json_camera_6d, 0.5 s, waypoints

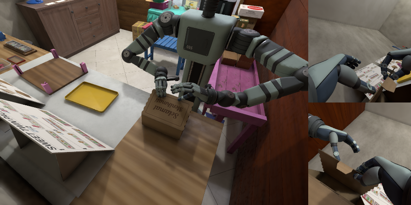R 44 -32 660, 6 94 -33, -19 -31 -93, 0, tips 14 36 103, 18 45 105, 4 47 104, -10 47 103. L 94 -36 595, -91 22 36, 42 51 75, 74, tips 13 5 105, 18 -82 106, 3 -82 105, -11 -82 102. Base. Camera 1380, 3 -69 -73
{"right": {"position": [0.044, -0.032, 0.660], "rotation": [0.981, -0.113, -0.160, -0.188, -0.311, -0.931], "gripper": 0.000, "thumb": [0.014, 0.036, 0.103], "index": [0.018, 0.045, 0.105], "middle": [0.004, 0.047, 0.104], "ring": [-0.010, 0.047, 0.103]}, "left": {"position": [0.094, -0.036, 0.595], "rotation": [0.013, -0.833, 0.554, 0.422, 0.507, 0.752], "gripper": 0.074, "thumb": [0.013, 0.005, 0.105], "index": [0.018, -0.082, 0.106], "middle": [0.003, -0.082, 0.105], "ring": [-0.011, -0.082, 0.102]}, "base": [0.000, 0.000, 0.000]}

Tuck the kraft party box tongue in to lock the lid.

{"right": {"position": [0.044, -0.032, 0.660], "rotation": [0.980, -0.113, -0.161, -0.189, -0.310, -0.932], "gripper": 0.000, "thumb": [0.016, 0.057, 0.092], "index": [0.016, 0.029, 0.096], "middle": [0.004, 0.042, 0.102], "ring": [-0.010, 0.045, 0.101]}, "left": {"position": [0.094, -0.022, 0.592], "rotation": [0.100, -0.723, 0.684, 0.549, 0.613, 0.568], "gripper": 0.073, "thumb": [0.013, 0.004, 0.105], "index": [0.018, -0.081, 0.106], "middle": [0.003, -0.081, 0.105], "ring": [-0.010, -0.081, 0.102]}, "base": [0.000, 0.000, 0.000]}
